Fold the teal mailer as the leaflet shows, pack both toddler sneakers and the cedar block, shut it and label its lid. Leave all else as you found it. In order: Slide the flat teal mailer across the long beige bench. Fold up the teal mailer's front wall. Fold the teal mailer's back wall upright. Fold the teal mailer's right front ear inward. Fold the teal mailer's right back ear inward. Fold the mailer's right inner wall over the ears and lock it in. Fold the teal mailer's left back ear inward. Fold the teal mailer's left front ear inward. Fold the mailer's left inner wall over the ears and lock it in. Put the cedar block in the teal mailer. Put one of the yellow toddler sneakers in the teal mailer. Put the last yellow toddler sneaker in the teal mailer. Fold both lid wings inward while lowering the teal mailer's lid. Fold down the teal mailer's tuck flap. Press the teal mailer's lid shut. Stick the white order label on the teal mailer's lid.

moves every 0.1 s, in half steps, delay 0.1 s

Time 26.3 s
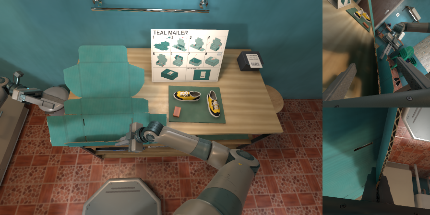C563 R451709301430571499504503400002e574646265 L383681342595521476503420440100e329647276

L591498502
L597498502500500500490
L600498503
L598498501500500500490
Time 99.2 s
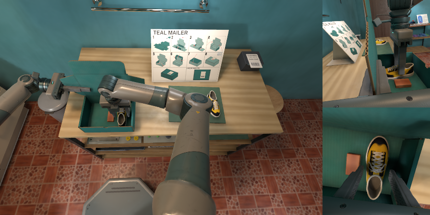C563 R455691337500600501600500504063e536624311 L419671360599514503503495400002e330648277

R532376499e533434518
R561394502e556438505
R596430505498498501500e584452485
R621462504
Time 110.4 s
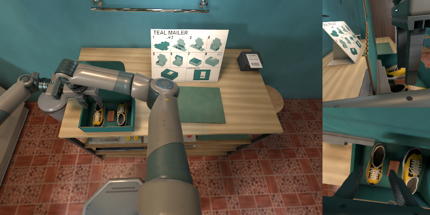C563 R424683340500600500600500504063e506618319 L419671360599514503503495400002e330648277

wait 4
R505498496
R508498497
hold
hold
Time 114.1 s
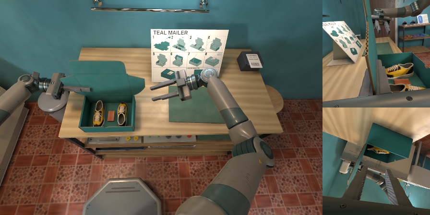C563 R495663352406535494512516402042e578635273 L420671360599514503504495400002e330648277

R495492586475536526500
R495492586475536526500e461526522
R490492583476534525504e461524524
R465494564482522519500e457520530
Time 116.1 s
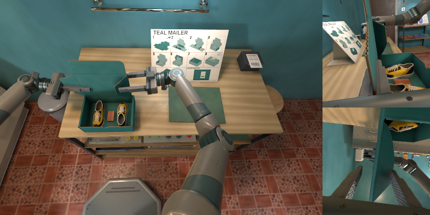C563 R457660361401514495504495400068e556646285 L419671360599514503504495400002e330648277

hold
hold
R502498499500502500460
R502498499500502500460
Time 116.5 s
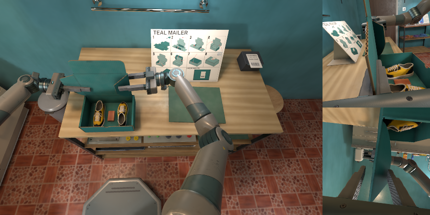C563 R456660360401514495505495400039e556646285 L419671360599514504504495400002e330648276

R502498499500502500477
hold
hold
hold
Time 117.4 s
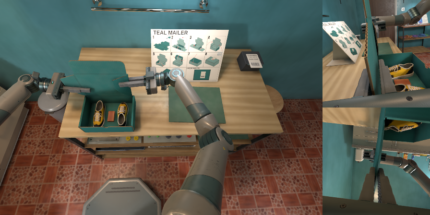C563 R457660361401514496504495400008e556646285 L419671360599514502503495400020e330648277

R500496497500500500500
L482494496
L448486494
L414478495
L394474495
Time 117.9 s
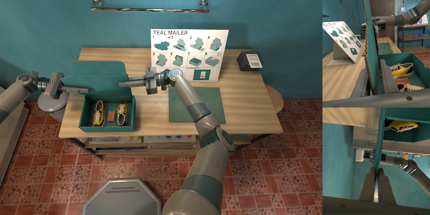C563 R457660361401514496504495400008e556646285 L415670360599514503503495400020e327646276

L388472494
L388472494e458466491
L390472493e461464494
L388472494e466464498
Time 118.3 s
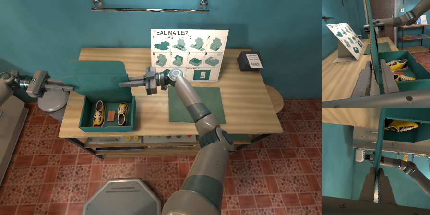C563 R457660361401514496504495400008e556646285 L397666359599514503503495400020e319641273

L408474504500494500504e472472496
L442480523500482500500
L476486538501472502507
L496490548501466502500
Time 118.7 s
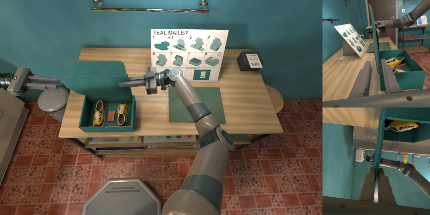C563 R456660361401514496504495400008e556646285 L383662361599514508509495401032e315638271

L519492546501470502512
L550494537500484500500
L573496518500498500514
L576496495500510500500
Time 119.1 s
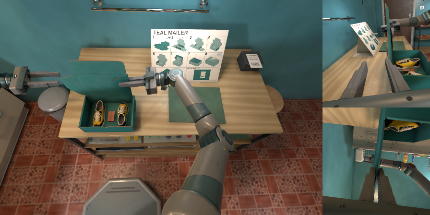C563 R456660360401514496504495400008e556646285 L387662368597515521522495403057e316640270

L568496467500516500515
L575494444502522499500
L586494441500522497503
L592496453500520497500
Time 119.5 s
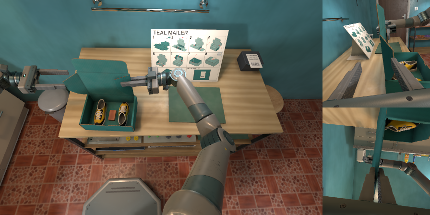C563 R458660361401514497502495400008e557646284 L397661363598515512513495401076e318641272

L591496472499516498500e534508529
L593494488500510500500
L585492496500504500492
L579490498
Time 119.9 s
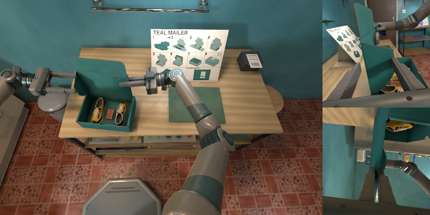C563 R457660361401514497503495400008e557646284 L412661359599514503504495400075e323643275

L562488499
L540490497
hold
hold
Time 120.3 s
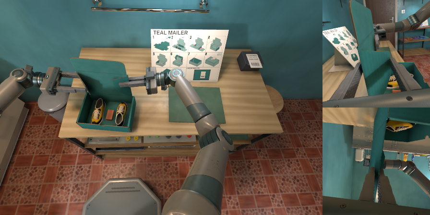C563 R457660361401514496504495400008e556646285 L421660359599514503504495400068e326644277

L500498497500500500485
hold
hold
R500496497
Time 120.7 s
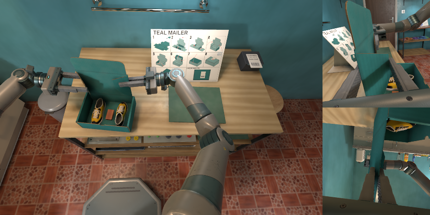C563 R457660361401514496503495400008e557646284 L422659359599514503503495400061e326644277

L499498498501500502490
hold
R500496490508498501500 L498498491508500501500
R502498476521498502500e509506486 L499500478521500502500
R502500463534498502500e518512471 L502502466534500502500
R504502455540498503500 L502502459541500502500
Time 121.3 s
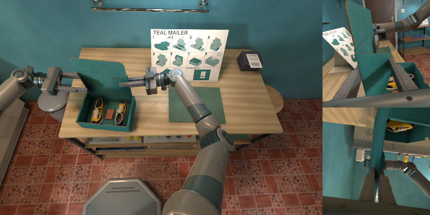C563 R457660359401514497503501400008e558647282 L422660358599514503503501400061e325645274

R502504453544498502500 L502504456544498502500
R502508453544498502500 L501508454546500501500
R501510454545498504500 L500510457546500501500
R502514456545498504500 L500512457546500501500
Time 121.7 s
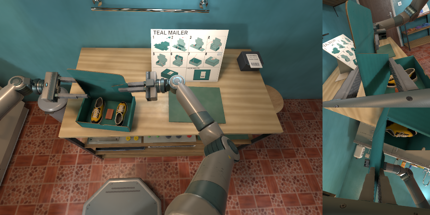C563 R457661352401514501503529404008e562651274 L422661350599513508504528404061e322649266

R502516456545498504500 L502514459547500502500
R503518458545498504500 L502516459547500502500
R503522458544498502500 L501520462546500501500
R503524460544498502500 L500522463544500502500
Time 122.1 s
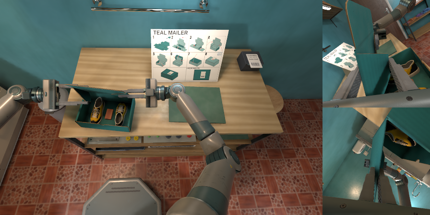C563 R457664346401512504503549413008e563656266 L422664344599512511503549413061e321654258

R501528462544498502500 L501524464544500502500
R502530463544498502500 L500526467546500501500e507526460
R502526469537498502500 L501522472538500501500e508522467
hold
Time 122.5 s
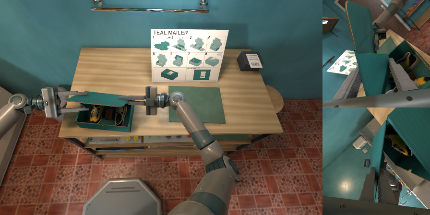C563 R457668340401510507502569428008e562661259 L422668339599510514503569428061e322659251

R502508489
R502504493503498500500
R502502496
hold
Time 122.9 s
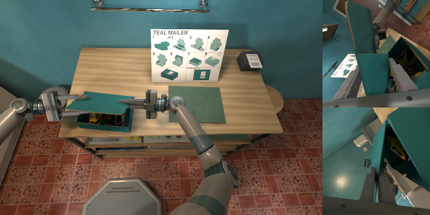C563 R457669339401509508502574433008e562662257 L422669337599509514503574433061e322659249

L499498498500500500508
hold
hold
L507498500
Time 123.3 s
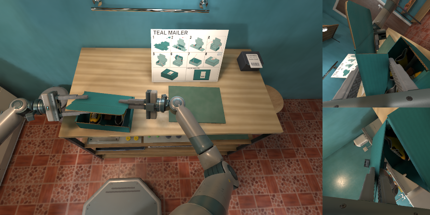C563 R457669339401509508502574433008e562662257 L422669337599510514502574433061e322659249

L514498499500500500504
L522498499
L524498499
L519498498
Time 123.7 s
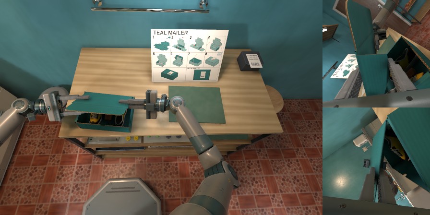C563 R457669339401509507502574433008e562661257 L425669337599510514502574433055e323660250

hold
hold
hold
R500498497500500500500
hold
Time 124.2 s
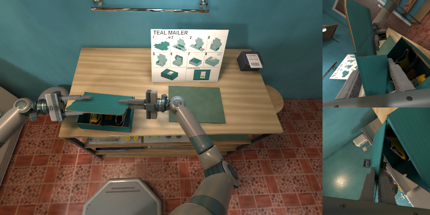C563 R457669339401509507502574433008e562662257 L426669337599510514502574433055e324660251

hold
L500498497
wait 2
L504498499
L510498500500500500495
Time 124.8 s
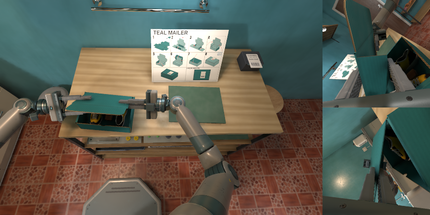C563 R457669339401510507502574433008e562661257 L426669337599510514502574433055e324660251

L511498502
hold
L504498499
hold
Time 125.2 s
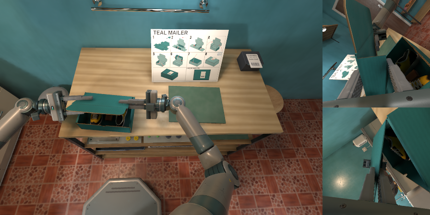C563 R457669339401510507502574433008e562661257 L428669338599510514502574433050e325660251

L502498499500500500472
hold
L497498500
hold
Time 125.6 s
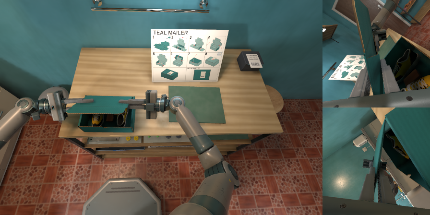C563 R457669339401510507502574432008e562661257 L428670338599510513502574433023e325660251

L493498498
L473498498
L460498497
L463498498
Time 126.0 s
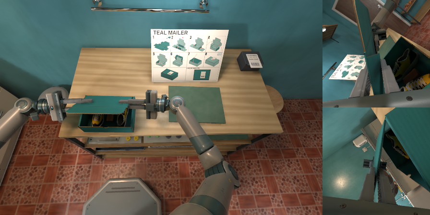C563 R457669339401510508502574432008e562661257 L425670337599510514502574433023e323660250

hold
hold
hold
L500498497502500499490
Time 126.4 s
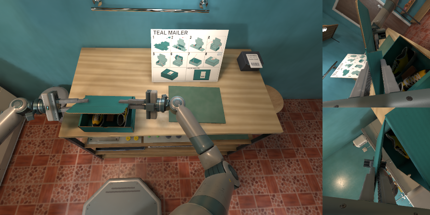C563 R457669339401510508502574432008e562661257 L422670337599510514502574433023e322659250

L500498497502500499490
L500498497500500500482
hold
hold
